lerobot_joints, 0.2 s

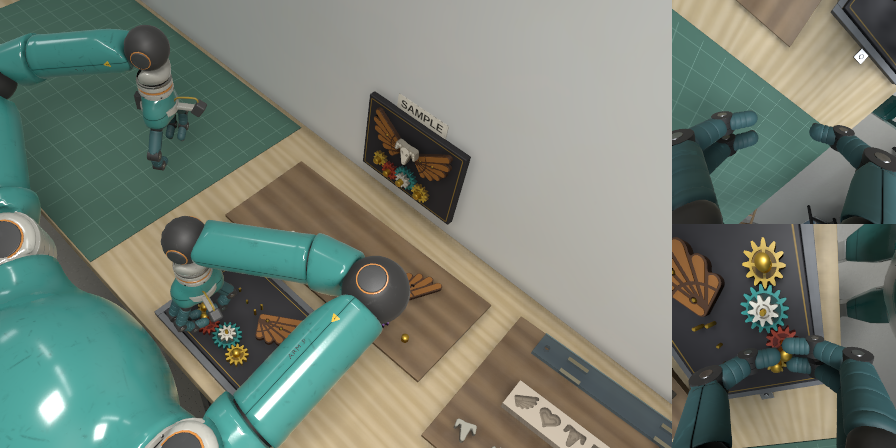R joints 136 36 -78 128 104 -82 -50, 289 28 44, 1 -1 -100, -98 18 -1, 3, tips 0 -12 129, 12 6 130, -12 10 131. L joints 131 95 -72 115 -65 103 -92, 431 295 168, 0 0 -100, -82 -57 0, 52, tips 0 35 132, 12 -34 133, -12 -34 133. Torso joints 317. Base. Camera 11 -517 1074, 46 41 -79, 71 -71 4
{"right_j1.pos": 135.7, "right_j2.pos": 36.4, "right_j3.pos": -78.2, "right_j4.pos": 127.8, "right_j5.pos": 103.9, "right_j6.pos": -82.0, "right_j7.pos": -49.7, "right_grip.pos": 2, "right_thumb_x.pos": 0.0, "right_thumb_y.pos": -12.2, "right_thumb_z.pos": 129.3, "right_index_x.pos": 11.5, "right_index_y.pos": 6.4, "right_index_z.pos": 129.5, "right_middle_x.pos": -11.5, "right_middle_y.pos": 9.7, "right_middle_z.pos": 131.3, "left_j1.pos": 131.3, "left_j2.pos": 95.3, "left_j3.pos": -71.5, "left_j4.pos": 115.1, "left_j5.pos": -64.7, "left_j6.pos": 103.3, "left_j7.pos": -91.9, "left_grip.pos": 41, "left_thumb_x.pos": 0.0, "left_thumb_y.pos": 34.8, "left_thumb_z.pos": 132.1, "left_index_x.pos": 11.5, "left_index_y.pos": -34.2, "left_index_z.pos": 133.1, "left_middle_x.pos": -11.5, "left_middle_y.pos": -34.2, "left_middle_z.pos": 132.9, "t1.pos": 316.8, "forward.pos": 0.0, "left.pos": 0.0, "turn_left.pos": 0.0}

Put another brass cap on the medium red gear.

{"right_j1.pos": 135.8, "right_j2.pos": 36.7, "right_j3.pos": -79.4, "right_j4.pos": 128.2, "right_j5.pos": 103.2, "right_j6.pos": -80.8, "right_j7.pos": -49.7, "right_grip.pos": 0, "right_thumb_x.pos": 0.0, "right_thumb_y.pos": -9.9, "right_thumb_z.pos": 128.2, "right_index_x.pos": 11.5, "right_index_y.pos": 5.3, "right_index_z.pos": 128.9, "right_middle_x.pos": -11.5, "right_middle_y.pos": 5.0, "right_middle_z.pos": 128.4, "left_j1.pos": 131.3, "left_j2.pos": 95.4, "left_j3.pos": -71.5, "left_j4.pos": 115.2, "left_j5.pos": -64.7, "left_j6.pos": 103.2, "left_j7.pos": -92.0, "left_grip.pos": 41, "left_thumb_x.pos": 0.0, "left_thumb_y.pos": 34.9, "left_thumb_z.pos": 132.1, "left_index_x.pos": 11.5, "left_index_y.pos": -33.2, "left_index_z.pos": 132.6, "left_middle_x.pos": -11.5, "left_middle_y.pos": -34.1, "left_middle_z.pos": 133.0, "t1.pos": 317.1, "forward.pos": 0.1, "left.pos": 0.0, "turn_left.pos": 0.0}
